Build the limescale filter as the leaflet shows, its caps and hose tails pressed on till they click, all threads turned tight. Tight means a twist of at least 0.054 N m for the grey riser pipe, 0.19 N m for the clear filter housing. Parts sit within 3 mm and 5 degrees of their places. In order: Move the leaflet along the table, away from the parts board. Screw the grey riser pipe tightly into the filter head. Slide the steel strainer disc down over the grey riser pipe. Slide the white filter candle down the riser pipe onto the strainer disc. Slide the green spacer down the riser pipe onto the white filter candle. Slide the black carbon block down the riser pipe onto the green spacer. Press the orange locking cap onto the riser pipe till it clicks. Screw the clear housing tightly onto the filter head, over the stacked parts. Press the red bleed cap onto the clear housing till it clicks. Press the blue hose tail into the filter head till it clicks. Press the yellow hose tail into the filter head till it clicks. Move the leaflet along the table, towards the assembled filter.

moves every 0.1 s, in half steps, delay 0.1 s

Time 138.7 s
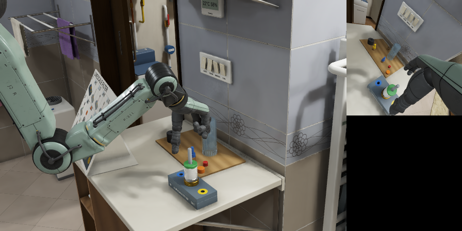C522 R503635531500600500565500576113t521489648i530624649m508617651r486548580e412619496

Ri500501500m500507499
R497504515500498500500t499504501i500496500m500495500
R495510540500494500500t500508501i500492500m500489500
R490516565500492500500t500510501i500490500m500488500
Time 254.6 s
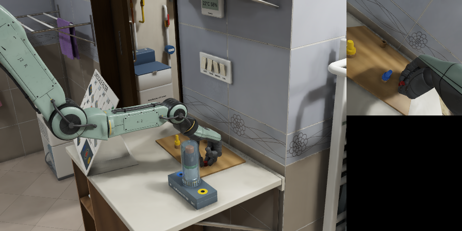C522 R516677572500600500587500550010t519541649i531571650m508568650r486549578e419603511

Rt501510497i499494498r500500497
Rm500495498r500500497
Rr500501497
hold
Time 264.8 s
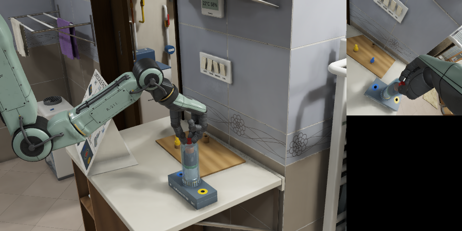C522 R502633532500600500587500550009t519541648i531570650m508569650r486548577e401609495

Ri500497499r500500497
Rr500501497
hold
R500498500
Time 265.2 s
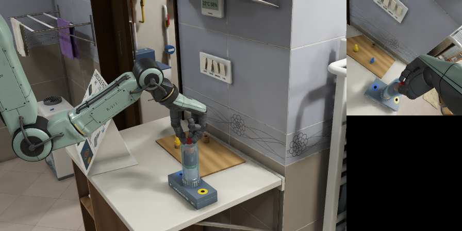C522 R502633532500600500587500550009t520541649i531570650m508568650r486548573e401609495

R500496500m500497498r500501498
R500496500
hold
Rt501508498m500496498r500501499
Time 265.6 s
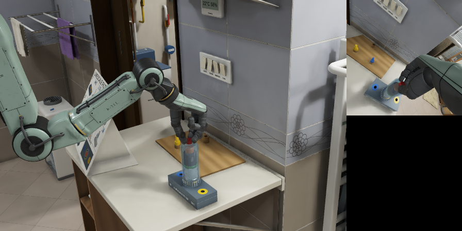C522 R502633532500600500587500550009t520540649i531570650m508568650r486550569e401609496

Ri499497499
Rt500507498r500501499
Rt500502500i500499500m500499500r500499500
Rt500499500i500501500m500501500
Rt500499500r500499501
Rt500499500i500501500m500501500
Rt500499500i500501500m500501500
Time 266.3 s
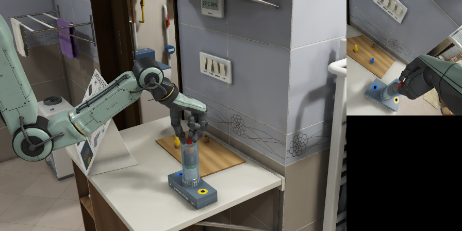C522 R502633532500600500587500550012t520539649i531571650m508569650r486550569e401609496

Rt500497500i500503500m500503500
Rt500494500i500507500m500510499r500499503
Rt500492499i500509500m500511499r500499506
Rt500495500m500508500r500499507
Rr500499506
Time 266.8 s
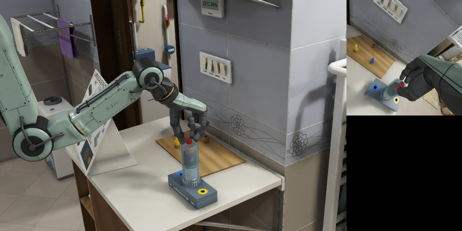C522 R502633532500600500587500550025t520533649i531578650m509578649r486549572e401609496

Rr500500504
R500496500r500500503
R500478500
R500462500
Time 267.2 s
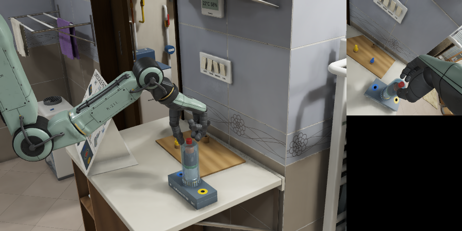C522 R502633532500600500587500550031t519531649i531581650m509581650r486548579e401609496

R500472500
hold
hold
hold
Rt500495501i499507502m499496497
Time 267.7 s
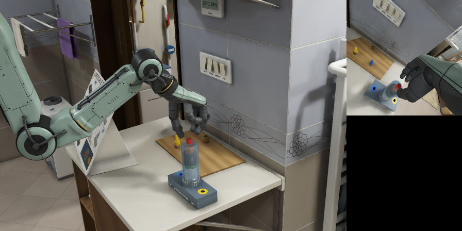C522 R502627532500600500587500550031t519531649i531581650m509581650r486548580e403609496

Rt500482502i497521503m498481484
Rt500468501i494533501m499471461
Rt500464498i491534497m500478449
Rt500473496i493523495m501493464
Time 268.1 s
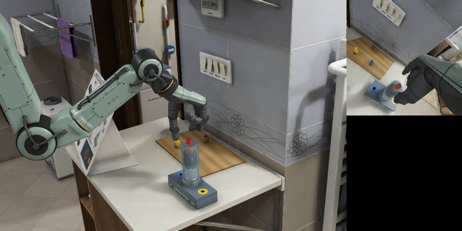C522 R502627532500600500587500550056t519507651i526609652m507555620r486548580e403609496

Ri495510497m501499483
Rm501500493
Ri499503499
Rm500500497
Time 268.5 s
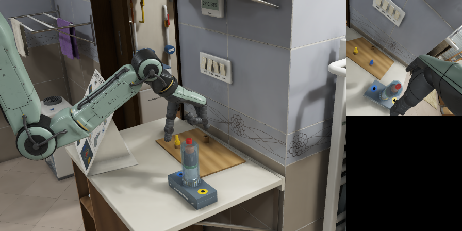C522 R502627532500600500587500550082t519487647i520624649m508552592r486548580e403609496

hold
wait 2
R501510524496494495500t500509502i499497501
R504520553495488489500t500512502i499493502
R504530574493482486500t500514501i500490501
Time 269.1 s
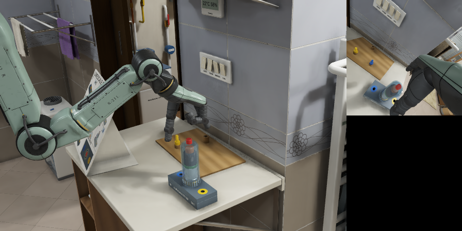C522 R502628532500600500587500550082t519487647i520625648m508552590r486548580e403609496

R503536586490480482500t500512500i500489501
R504540592490478482500t500510500i500490500
R503540593490476482500t500509500i500491500
R504538592492476480500t500510500i500490500
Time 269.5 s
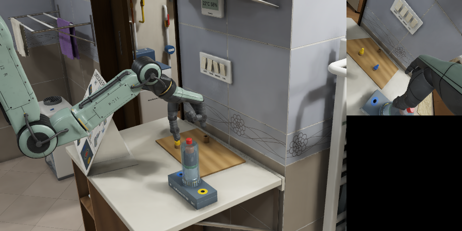C522 R504636551513599493577494563057t519505649i519611650m508552590r486548580e402609499

R504540592492476480500t500510500i500490500
R504544589492476480500t500509500i500490500
R503548583492476480500t500509500i500490500
R501558568492476480500t500509500i500490500
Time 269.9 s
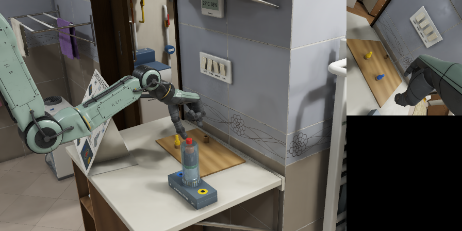C522 R505643568527596489565490575041t519516649i519599650m508552590r486548580e403608504

R501568549492476480500t500509500i500489500
R500566526494480484500t500509500i501489500
R498552511496486488500t500509500
R498530503499492494500t501504500i501493500
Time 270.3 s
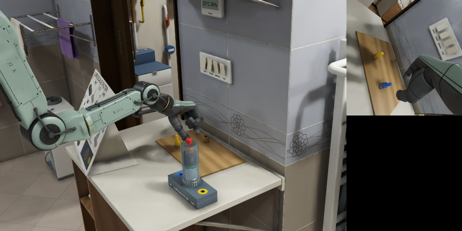C522 R506656582542590488550488586024t519527649i519587651m508552590r486548580e404608506

Rt500504500
Rt500503499i500494499m500500499r500500499
R498500499500500500500t500502500i500499500m500501500r501500500
Rr500500501
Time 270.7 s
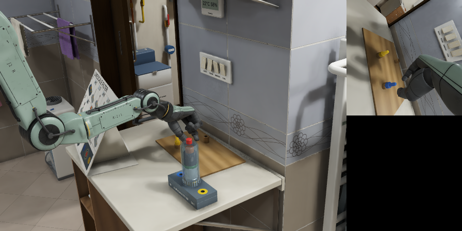C522 R506661582546588489545487588012t519534649i521578650m508552590r486548580e403608506

R500500500i500501500r500500501
hold
hold
hold
R495516504
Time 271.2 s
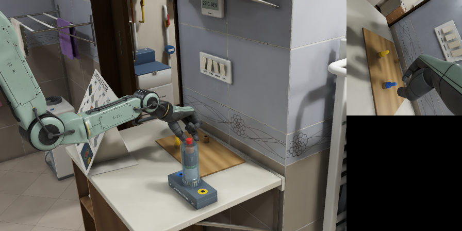C522 R506661582546588489545487588012t519535649i521577650m508553590r487548580e403608506

R492530509
R493534507
R498530503
R500524500
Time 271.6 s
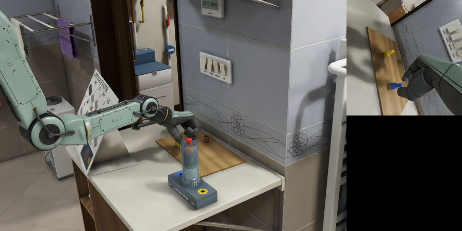C522 R505667584546588489545488588012t519535649i521577650m508553590r487548580e403608507

R500516500
R500508500
hold
hold
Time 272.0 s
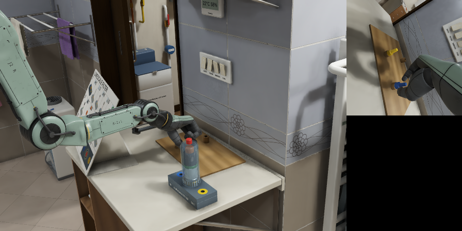C522 R505671584546588489545488588012t519535649i521577650m508553590r487548580e404608507

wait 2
Rt500505500i500497500
Rt500506500i500495500
Rt500506500
Rt500506500i501495500
Rt500506500i501495500
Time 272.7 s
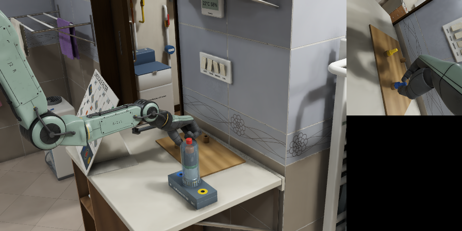C522 R505670584546588489545487588004t520540649i521573650m508553590r487548580e404608507

Rt500501499i500495500
Rt501503499i500499500
R500502500t501508497i501494498m500499499r500500499
Rt502514496i502490496m500499496r500500496
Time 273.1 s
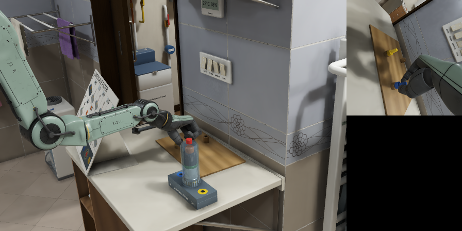C522 R505670584546588489545488588001t519541649i521570651m508553590r487548580e404608507

Rt501513496
Rt501508498i501494498m500500496r500500496
Rm500500496r500500497
Rm500500496r500500497
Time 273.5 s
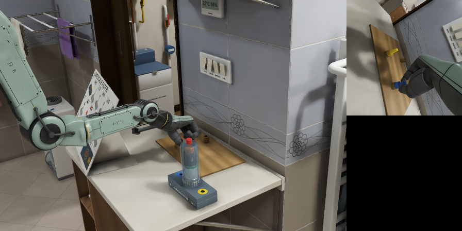C522 R505671584546588489545488588000t519543648i522569650m508552586r487548576e404608507

Rm500500496r500500497
Rm500500496r500501497
R500496500
R500488500m500501497r500501497
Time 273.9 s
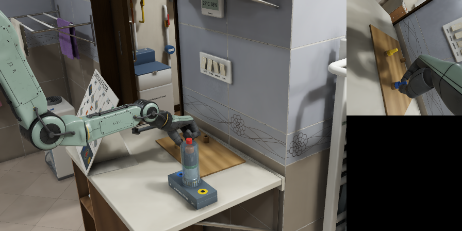C522 R505671584546588489545488588000t519543649i522569650m508552581r487549572e404608507

R500482500
R500478500
R499466497500498500500m500500499r500502499
R497450491500492500500
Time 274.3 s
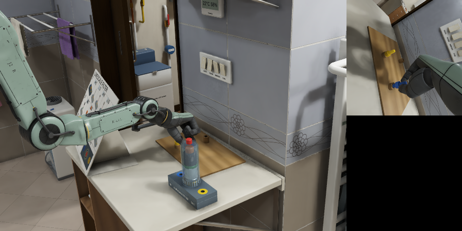C522 R505667584546588489545487588000t519543649i522569650m508553578r487550569e403608506

R492446468500488500500
R483456436500484500500t501508498i501493498
R475480411500482500500t501510497i501491497m500501499r500500499
R471502402500484500500t501511497i501490497
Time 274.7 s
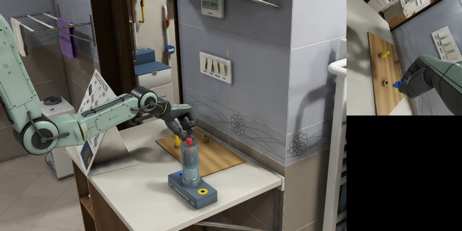C522 R503657577547588493537487592000t519543649i522569650m508553577r487552569e399609501

R471516402500484500500t502513496i502488496
R473520403499486502500t502514496i502487496m500500499
R476520412497488501500t502515495i503485495
R480516432498490499500
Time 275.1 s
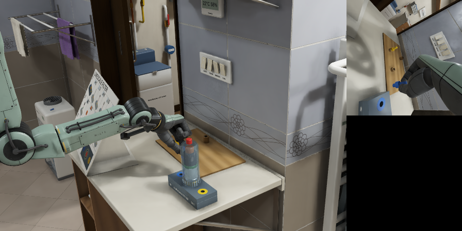C522 R497658556547588500525487596000t519544649i522569650m508554576r487552568e387610493

R487510455
R496504481499498502500
Rt501512496i501487495
R502502501t501508498i500492497
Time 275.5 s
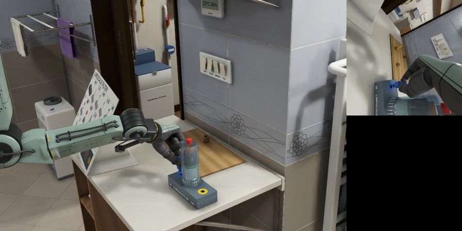C522 R494660546548588502520487597000t519544648i523569650m508554576r487552568e382610491

Rt501506499i500494498
Rt501507498m500500501
hold
hold
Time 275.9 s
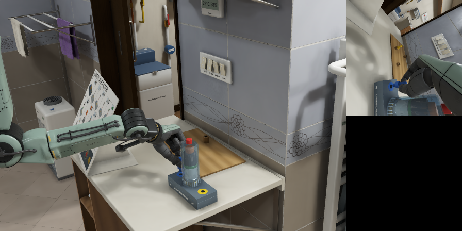C522 R494660546547588502520487597000t519543649i521569650m508554576r487552568e382610491

hold
R499506497
R498514496
R499516497
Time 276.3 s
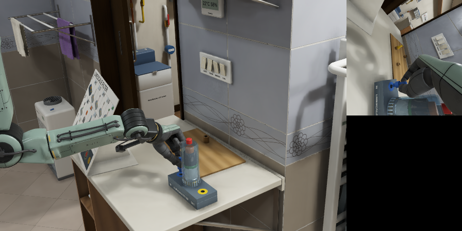C522 R494661546547588502520487597000t520544649i521570650m508554577r487552568e382610491

R501512498
R500506500
hold
hold
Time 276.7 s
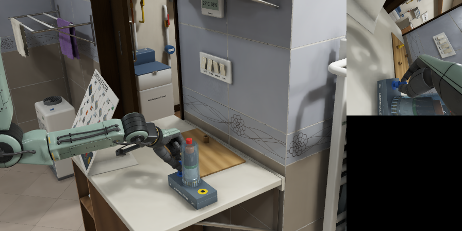C522 R494663545547588502520487597000t520544649i521570650m508554577r487552568e382610491

R500500500
R500502500
R500508500
R500514500
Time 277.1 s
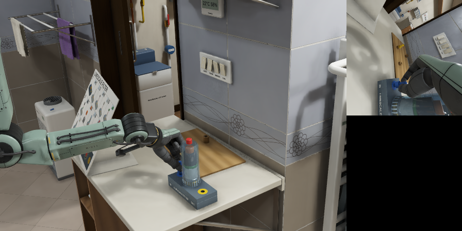C522 R494664545547588502520487597000t520544649i521570650m508554577r487552568e382610491

R500518500
R500518500
R500518500t501507498i502492497
R500524500t502508498i502490497
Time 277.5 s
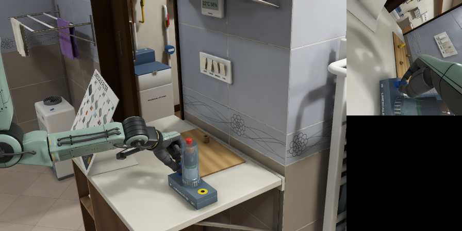C522 R494666545547588502520487597000t519544649i521570650m508554577r487552568e382610491

R500530500t503509497i502488496
R500532500t503512496m500500499
R500532500t504513496i502487496
R502532501t504515496i502485495
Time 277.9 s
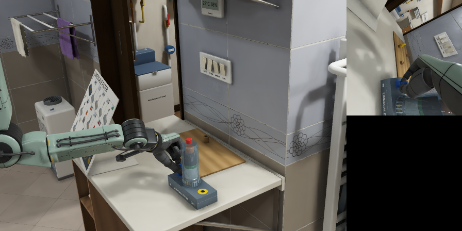C522 R494667545548587502520486597000t516545648i521570650m508554576r487552568e382610491

hold
hold
R502522501
R502514501
R502504501
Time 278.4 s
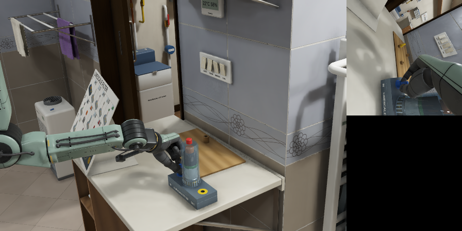C522 R494667545549587502520486597000t516546648i521570650m508554576r487552568e382610491

R502498501
R502496501
hold
hold
